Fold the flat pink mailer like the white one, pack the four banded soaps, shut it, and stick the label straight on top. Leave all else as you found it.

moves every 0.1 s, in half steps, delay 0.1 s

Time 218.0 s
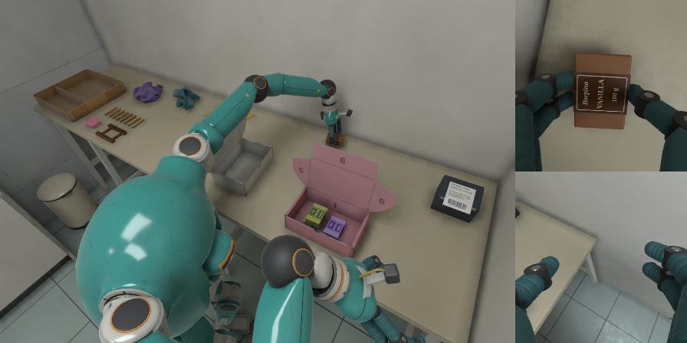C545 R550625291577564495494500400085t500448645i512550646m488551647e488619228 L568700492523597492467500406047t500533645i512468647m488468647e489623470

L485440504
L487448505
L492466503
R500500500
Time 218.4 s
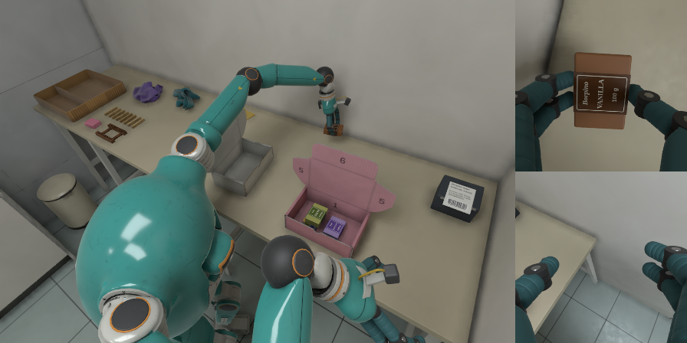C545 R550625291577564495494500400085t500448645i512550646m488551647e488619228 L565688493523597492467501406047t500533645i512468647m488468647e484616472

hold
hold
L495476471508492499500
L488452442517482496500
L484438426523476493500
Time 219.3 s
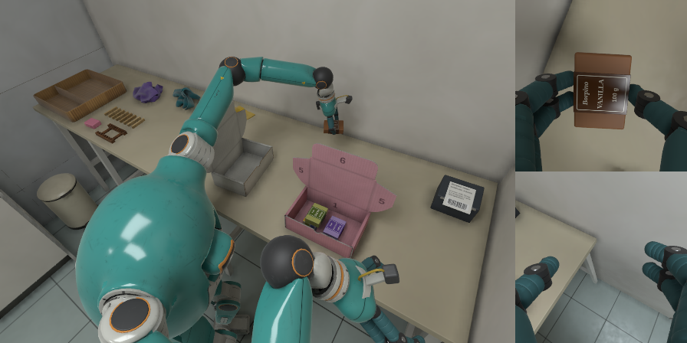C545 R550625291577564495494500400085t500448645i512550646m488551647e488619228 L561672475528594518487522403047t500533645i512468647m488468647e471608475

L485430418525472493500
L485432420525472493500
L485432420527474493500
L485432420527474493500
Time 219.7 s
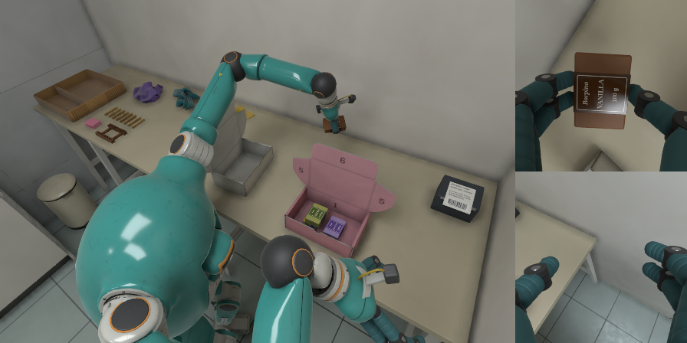C545 R550625291577564495494500400085t500448645i512550646m488551647e488619228 L557656458529586542508541409047t500533645i512468647m488468647e475602471

L485432418525472493500e554444432
L483432418525472493500e551436419
L483432418527474493500
L479436415525474491500
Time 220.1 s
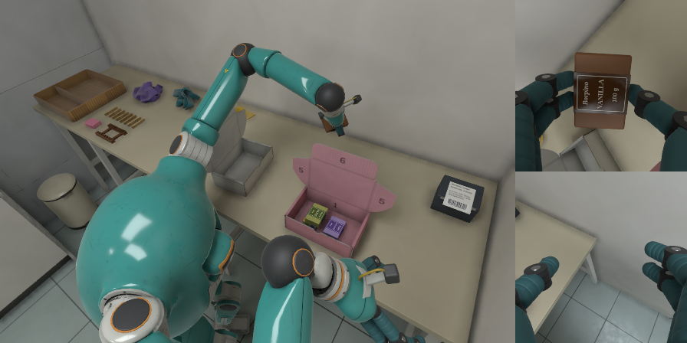C545 R550625291577564495494500400085t500448645i512550646m488551647e488619228 L553641441523574563528557423047t500533645i512468647m488468647e486590457

L476444411521474490500e539454406
L468452408515476488500e523450402
L459464403512478487500e507446398
L453482402506482487500e499452405
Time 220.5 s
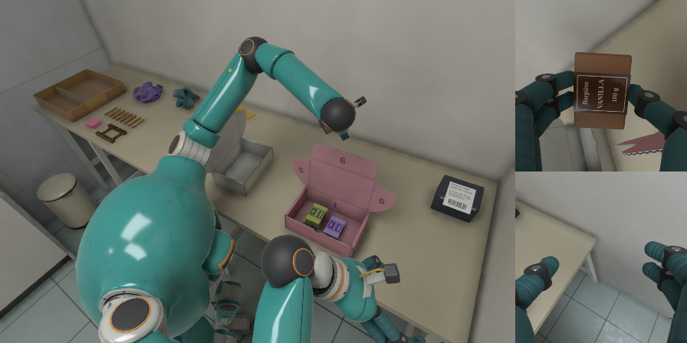C545 R551625291577564495494500400085t500448645i512550646m488551647e488619228 L547628422515561578547565440047t500533645i512468647m488468647e493579436

L450494404500484484500e495462419
L458518407490484483500e503482434
L470540412480484484500e512498449
L490560428471486487500e517510472
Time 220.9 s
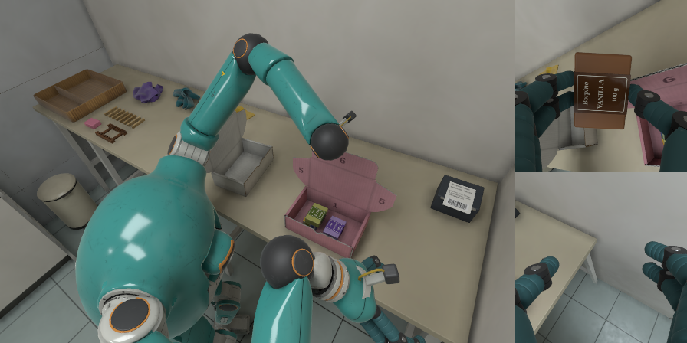C545 R550625291577564495494500400085t500448645i512550646m488551647e488619228 L536627401512559579562558447047t500533645i512468647m488468647e493571418

L508572449467486488500
L520582466465488490500
L527586475465490492500
L531586479463490492500
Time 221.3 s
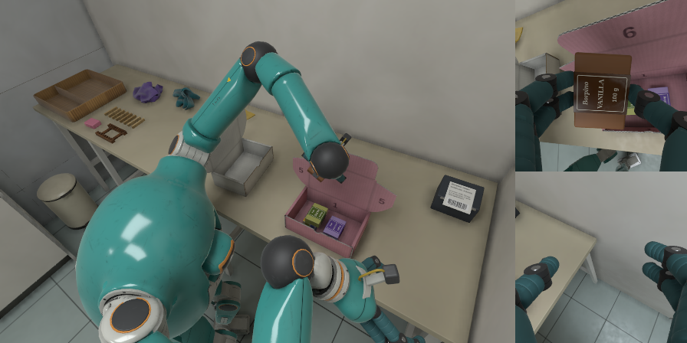C545 R550625291577564495494500400085t500448645i512550646m488551647e488619228 L536643389510575565572540443047t500533645i512468647m488468647e498575415

L529584479463490492500
L529584479463490492500e521534529
L529586479465490492500
L529586479465490492500
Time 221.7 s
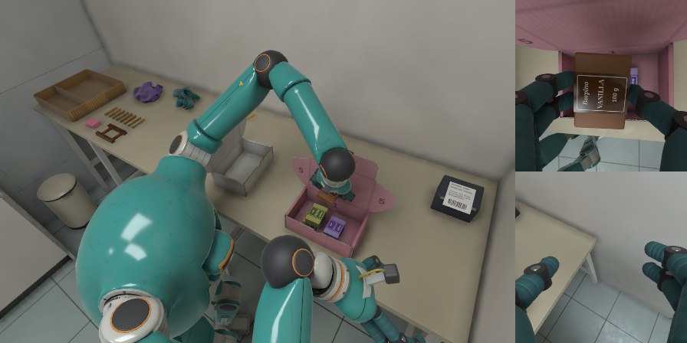C545 R550625291577564495494500400085t500448645i512550646m488551647e488619228 L542662383510590543578519441047t500533645i512468647m488468647e504584421

L528588481467490492500
L525588495475494493500
L519588508486498496500
L513580513e518534504
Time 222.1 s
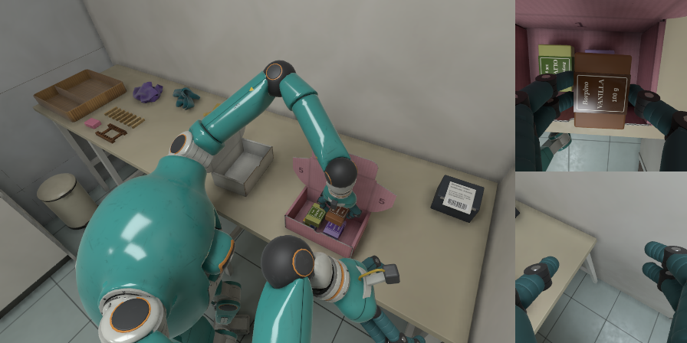C545 R550625291577564495494500400085t500448645i512550646m488551647e488619228 L548682379513597522583502444047t500533645i512468647m488468647e509594427

L507568511e517526494
L503552506
L500540500
L500524500
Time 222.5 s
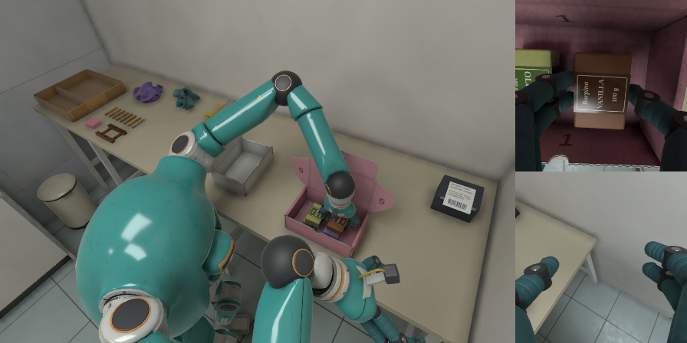C545 R550625291577564495494500400085t500448645i512550646m488551647e488619228 L550697381513597520583501444047t500533645i512468647m488468647e513601426

L500508500
hold
hold
Lt500490498i500507499m500507499
Lt500496499i500503499m500503499
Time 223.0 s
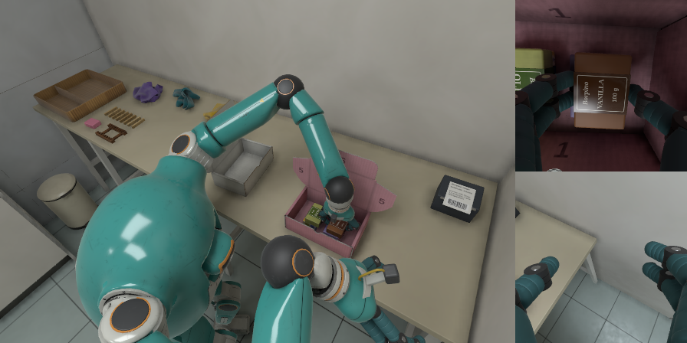C545 R550625291577564495494500400085t500448645i512550646m488551647e488619228 L550700381513597520583501444049t500534645i512467647m488467647e514602426

Lt500501500i500499500m500499500
Lt500502500i500498500m500498500
Lt500503500i500497500m500497500
Lt500504500i500496500m500496500
hold
Li500497500
L500498500m500498500
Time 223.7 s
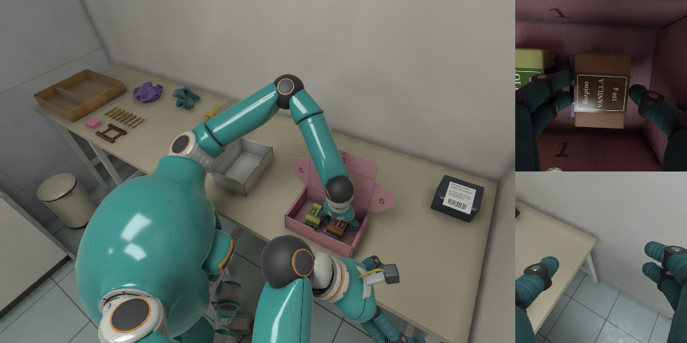C545 R550625291577564495494500400085t500448645i512550646m488551647e488619228 L550700381513597520583500444057t500538645i512464647m488464647e514602426

L498476498
L496450496
L496456496
hold
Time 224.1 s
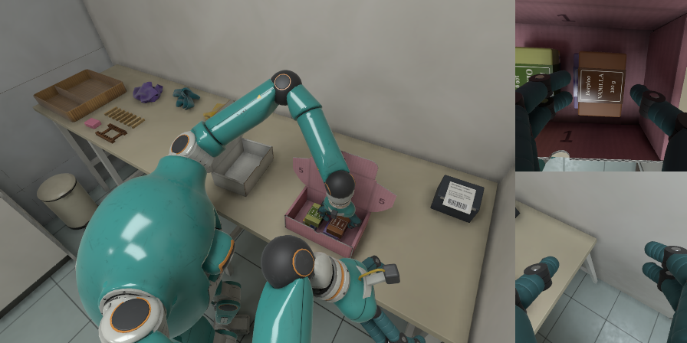C545 R550625291577564495494500400085t500448645i512550646m488551647e488619228 L550693380513597520583500444059t500538645i512462647m488463647e512600427

L500498500500498500500
L500500500
hold
Rt500504500i500497500m500498500 Lt500497500i500503500m500502500
Rt500513500i500488500m500489500 L498480496t500495500i500505500m500505500
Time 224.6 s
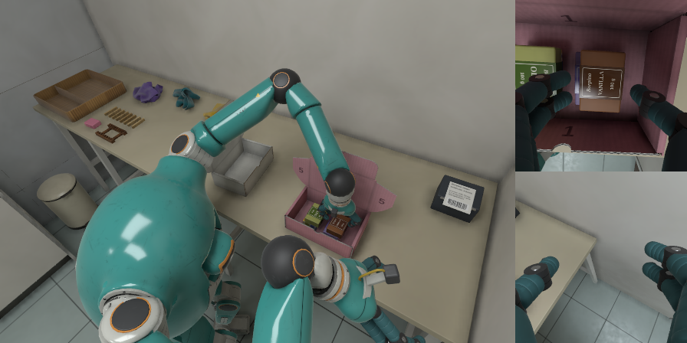C545 R550625291577564495494500400085t500448645i512550646m488551647e488619228 L549692380513597520583500445059t500538645i512462647m488463647e512599427

Rt500513500i500487500m500488500 L495458491t500495500i500505500
Ri500488500m500488500 L493444489t500495500i500505500m500505500
Ri500488500m500488500 L491444489500502500500t500495500i500505500m500505500
Rt500508500i500489500m500488500 L497442494503510494500t500499500i500501500m500501500e480468502
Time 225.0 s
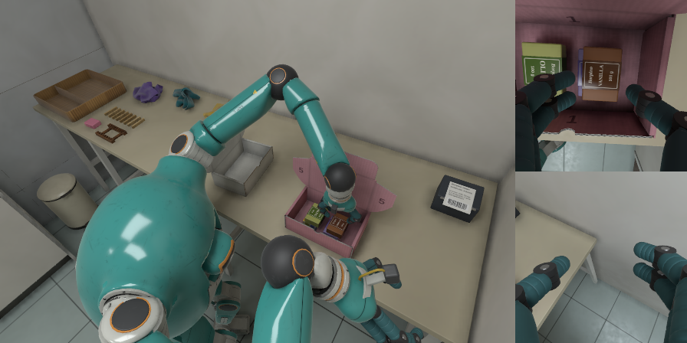C545 R550625291577564495494500400064t500460645i512540646m488541647e488619228 L549686379513597520583500444050t500534645i512467647m488467647e510595427

Rt500510500i500495500m500495500 L500444502508522487500t500496499i500503499m500503499e473462505
Rt500505500i500496500m500495500 L503444506510528483500t500498500i500502500m500502500e470464513
Ri500499500m500499500 L503444506508530483500t500497500i500503500m500502500e472472517
Rt500503499i500496499m500496499 L503444506508530485500t500493499i500505499m500505499e470472519
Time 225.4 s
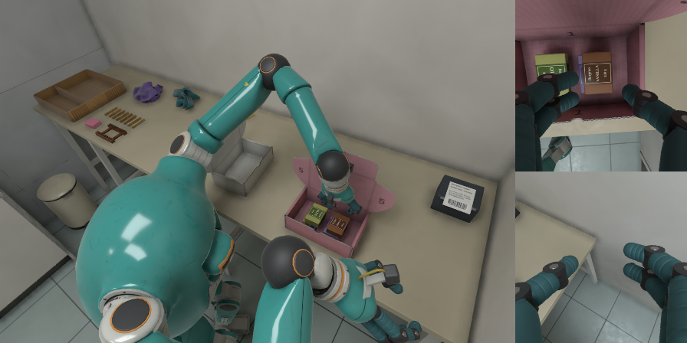C545 R550625291577564495494500400044t500469646i512530646m488530647e488619228 L548672379524595521574496433042t500529645i512471646m488470646e504588429

Rt500502500i500499500m500499500 L503446506510528485500t500501500i500501500m500501500e472476519
Rt500503500i500498500m500497500 L503446506510528483500t500502500e471480521
Rt500501500i500501500m500500501 L503444506508528483500e469482525
L503444508508530483500e467484528
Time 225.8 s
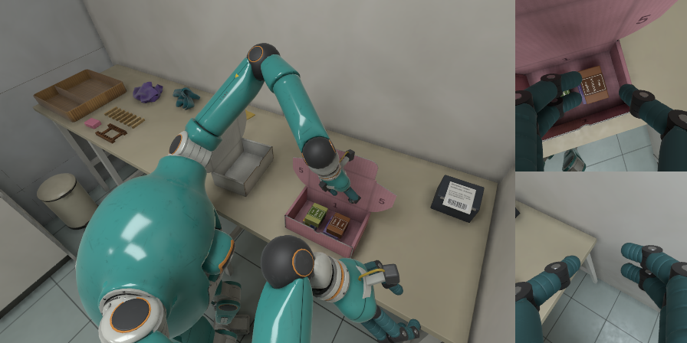C545 R550625291577564495494500400040t500471645i512528646m488528647e488619228 L550660380540589520557492418038t500528645i512473646m488473646e498583434

Ri500501500m500501500 L505444509510530483500e472494533
L505446509510528483500e479508540
L507446509510528483500
L507446511508530483500
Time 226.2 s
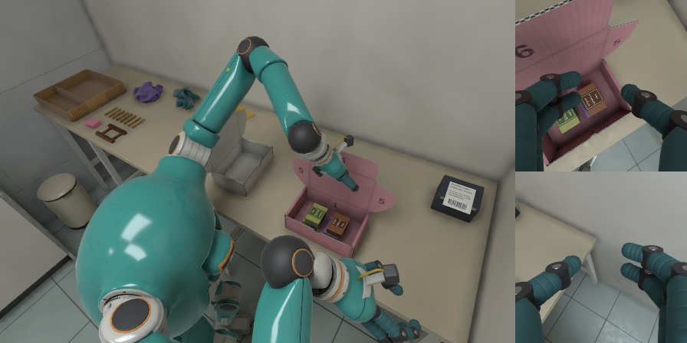C545 R550625291577564495494500400040t500471645i512528646m488528647e488619228 L551647382556582515536492407039t500529645i512473646m488472646e492581441

L507446511508530483500e477516544
L509448513508528483500e481522542
L512450515510528483500e473516541
L512450515510530483500e469516541
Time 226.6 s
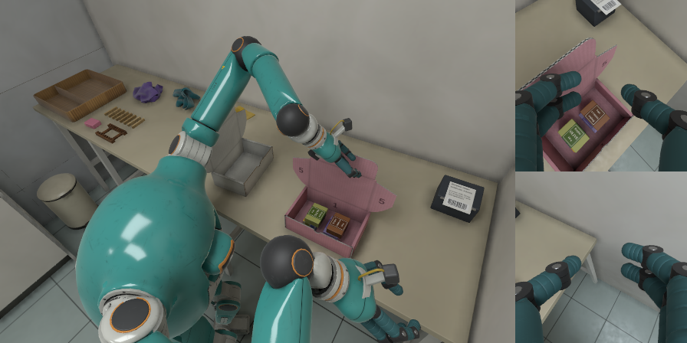C545 R550625291577564495494500400040t500471645i512528646m488528647e488619228 L553635384568573505514494401039t500529645i512473647m488472646e487584451

L512450517508528483500e475526543
L509464513505518489500e486522531
hold
hold
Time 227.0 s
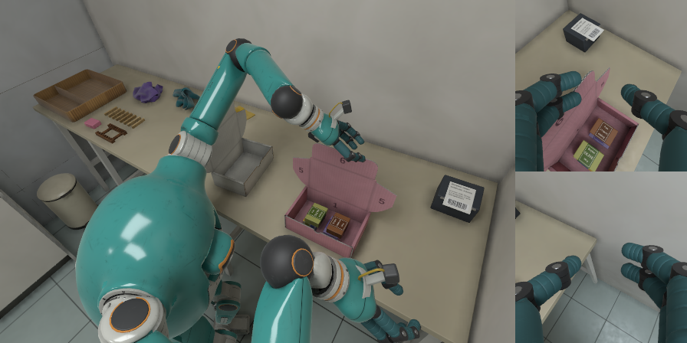C545 R550625291577564495494500400040t500471645i512528646m488528647e488618228 L555625387576565495494500400039t500529645i512473647m488472646e482589459

L500500498500500500500
hold
hold
hold
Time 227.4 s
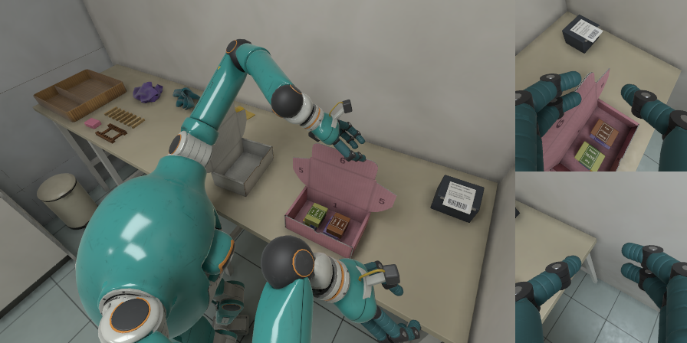C545 R550625291577564495494500400040t500471645i512528646m488528647e488619228 L556625387576565495494500400039t500529645i512473647m488472646e482589459

B500499500
B500494500
B499486500
B499478500
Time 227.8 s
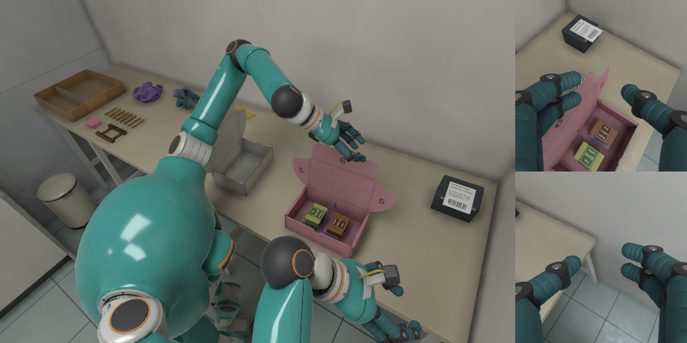C545 R550625290577564495494500400040t500471645i512528646m488528647e488619227 L556625386576565495494500400039t500529645i512473647m488472646e482589458

B499472500
B499470500
B499470500
B500473500
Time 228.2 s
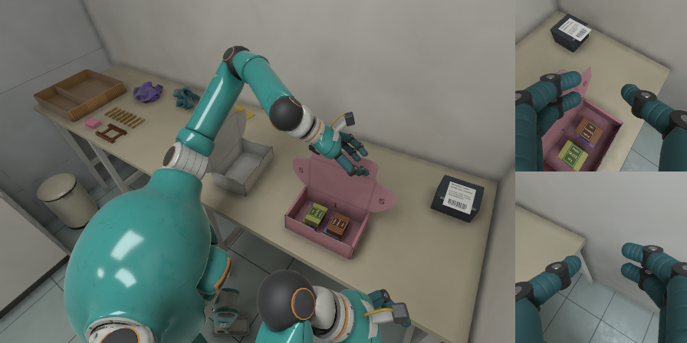C545 R549625277577564495494500400040t500471645i512528646m488528647e487619216 L554625373576565495494500400039t500529645i512473647m488472646e481589447

B500479500
B499487500
B499495501
B500500507
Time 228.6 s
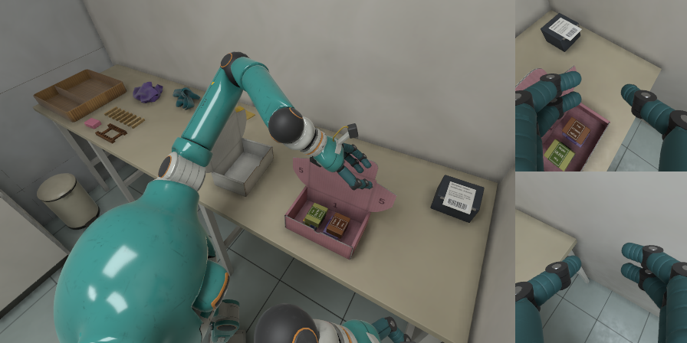C545 R548625268577564495494500400040t500471645i512528646m488528647e486619206 L554625364576565495494500400039t500529645i512473647m488472646e480589437

B500501518
B500500531
B500500543
B500500554
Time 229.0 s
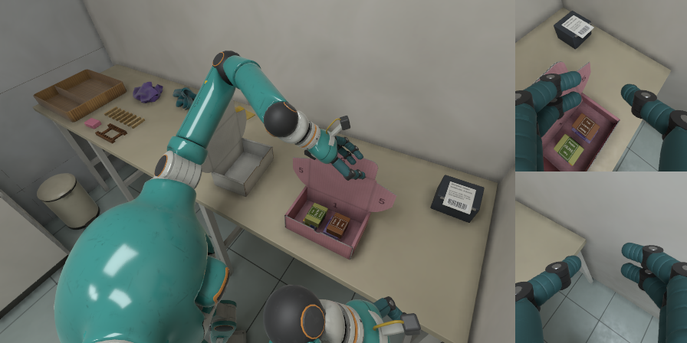C545 R552625278577564501501500400040t500471645i512528646m488528647e492619210 L551625374576565500501500400039t500529645i512473647m488472646e474589440

B500500562
B500499569
B500499573
B500500576
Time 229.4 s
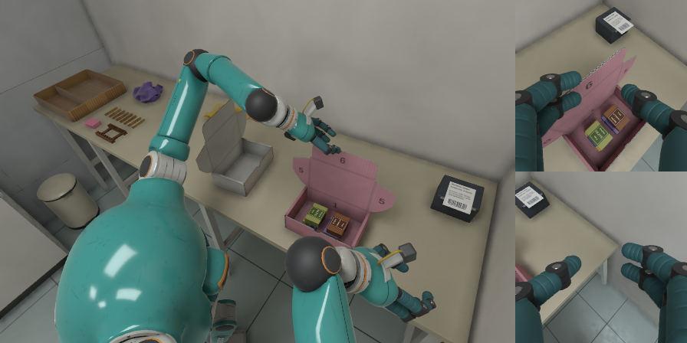C545 R559625304575564515520500402040t500471645i512528646m488528647e512619225 L539625399575565515520500402039t500529645i512473647m488472646e452589448

B500500575
B500500572
B500500566
B500500559
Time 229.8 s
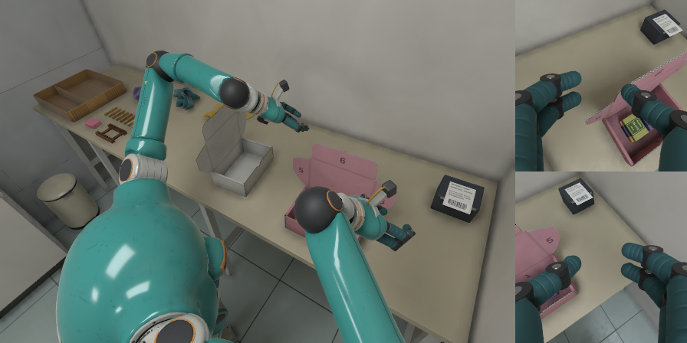C545 R560625336570564532541500409040t500471645i512528646m488528647e532619248 L519625423570565531541500409039t500529645i512473647m488472646e424589452

B500500551
B500500540
B500500527
B500500514
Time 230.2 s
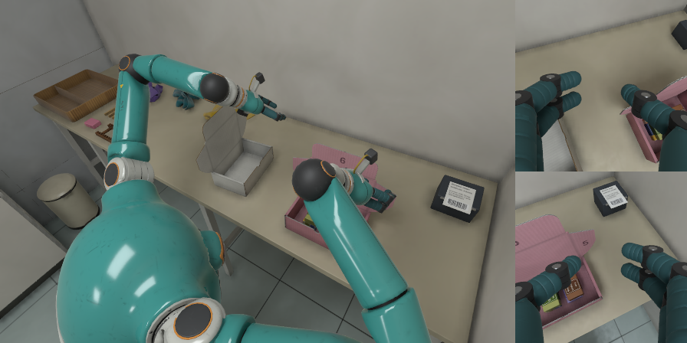C545 R557625355565564541554500416040t500471645i512528646m488528647e543619266 L504625436564565541554500416039t500529645i512473647m488472646e404589450

hold
hold
hold
hold
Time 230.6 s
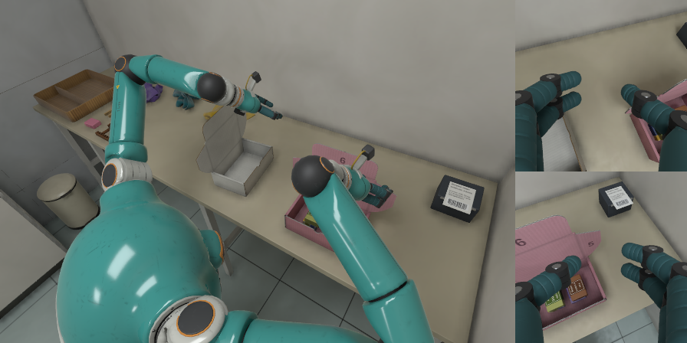C545 R557625357564564542555500417040t500471645i512528646m488528647e545619269 L503625437564565542555500417039t500529645i512473647m488472646e401589450

hold
R511506505492486499500 L518500486505512511500
R521512510486472500500 L535502472508522521500
R527516513484466500500 L544502465509526525500
R527518513482466498500 L544502465509526525500
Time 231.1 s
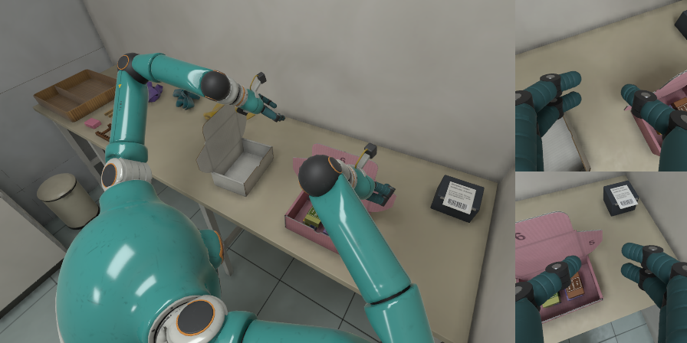C545 R558626358561566544561497421040t500471645i512528646m488528647e544620268 L505625435563567540550505414039t500529645i512473647m488472646e405587449

R524516515482466498500 L542502467509526525500
R523514515482466500500 L542502468509526525500
R524514515482466500500 L544502467509526525500e557482472
R524516515484466498500 L544500467509528525500
